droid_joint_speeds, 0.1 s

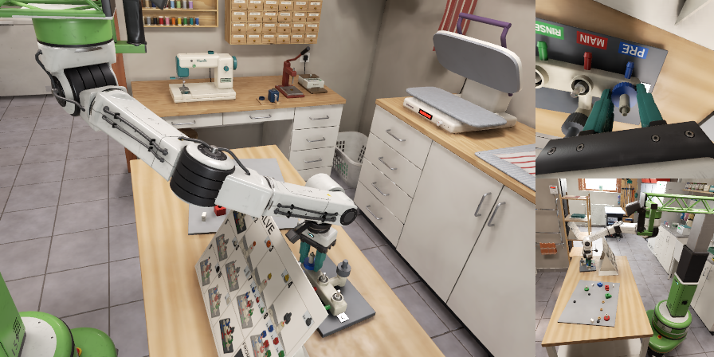R joints 61 81 -112 69 -91 67 157, 832 -225 62, 0 0 -100, -54 84 0, 36. Torso joints 565. Base. Camera 466 -865 769, 28 80 -53, 95 -29 7

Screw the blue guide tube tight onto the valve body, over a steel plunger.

[0.00, 0.00, 0.00, 0.00, 0.00, 0.00, 0.00, 0.51, 0.000, 0.000, 0.000, 0.00]
